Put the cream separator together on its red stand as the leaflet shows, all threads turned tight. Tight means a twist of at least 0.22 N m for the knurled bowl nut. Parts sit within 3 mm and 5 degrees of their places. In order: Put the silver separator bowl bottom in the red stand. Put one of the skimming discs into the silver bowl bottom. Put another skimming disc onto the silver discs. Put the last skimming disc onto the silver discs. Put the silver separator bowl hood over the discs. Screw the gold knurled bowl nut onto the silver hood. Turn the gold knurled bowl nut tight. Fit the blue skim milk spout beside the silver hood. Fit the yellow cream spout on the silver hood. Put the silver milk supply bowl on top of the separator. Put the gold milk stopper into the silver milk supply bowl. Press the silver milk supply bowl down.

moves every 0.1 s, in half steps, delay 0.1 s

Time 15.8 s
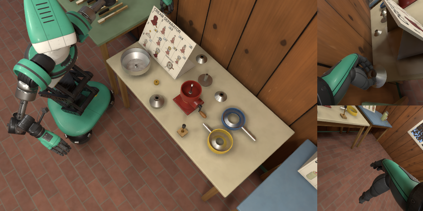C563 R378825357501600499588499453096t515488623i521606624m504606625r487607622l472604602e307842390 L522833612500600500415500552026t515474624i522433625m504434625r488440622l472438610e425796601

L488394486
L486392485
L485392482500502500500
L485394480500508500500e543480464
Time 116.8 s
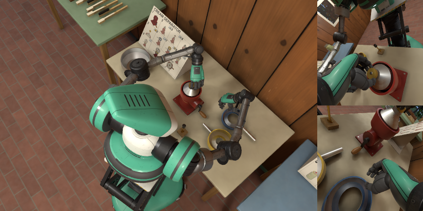C563 R614854426515598490420518558021t515529624i521565626m504565625r487566622l472568609e596807343 L557819447502600500500500600030t514476624i522430625m503432625r488436622l472434609e484779444

L500500497500424500500i500497500m500497500r500497500l500497500
L498498499500404500500t501500500i500497500m500497500r500496500l500496500
L498498499498398499500t501500500i500497500m500497500r500496500l500496500
L498498499498396499500t501501500i500499500r500498500
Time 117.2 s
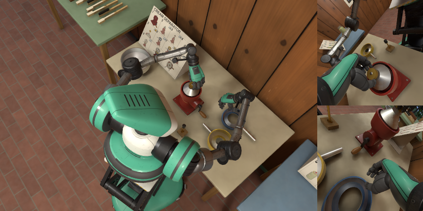C563 R614854426515598490420518558021t515529624i521565626m504565625r487566622l472568609e596808343 L557819446501600502456499590036t513479624i521427625m503429625r488433622l472431609e471784450

L500498500498396499500l500499500
L501498498501398498500t501501500m500499500r500497500l500497500
L500498497501398498500r500494500l500494500
L500498497498398499500
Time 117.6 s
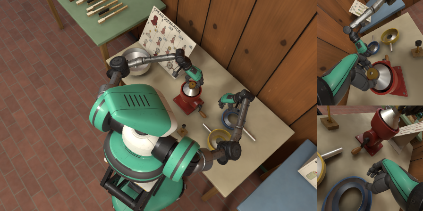C563 R614854426515598490420518558021t515529624i521565626m504565625r487566622l472568609e596808343 L557819447499600502406498534039t514480624i521426625m503427625r488431622l472429609e455786453

L501498498498400499500m501499500
L501498498501400498500t501500500
L501498498501398498500
L501498498500398500500
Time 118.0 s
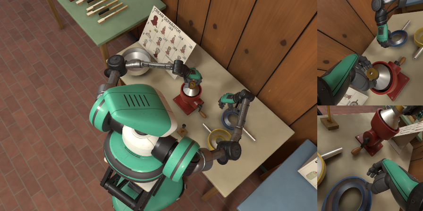C563 R613854426515598490420518558021t515529624i521565626m504565625r487566622l472568609e596808343 L557819446498600501408498461040t514480624i521426625m504426625r488426622l472423609e454785454

L501500498500398500500
L501500498500398500500
L500500500500398500500
L501500498499398502500
